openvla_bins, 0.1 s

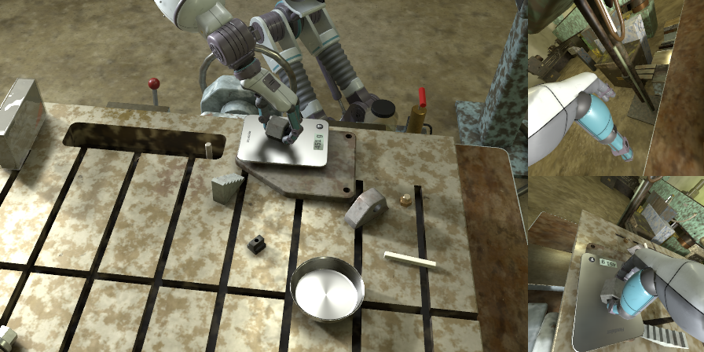R 34 -117 1480, -1 68 73, 85 40 -36, 37, tips 22 31 152, 30 84 154, 7 92 155. L 708 -250 1327, 0 68 73, -62 -58 53, 119, tips 22 14 152, 30 -130 154, 6 -130 154. Camera 1076, 0 -68 -73

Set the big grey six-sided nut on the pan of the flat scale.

128 128 128 128 128 128 138 128 123 128 128 131 128 127 130 128 128 128 128 128 128 128 255 128 128 128 128 128 128 128 128 128
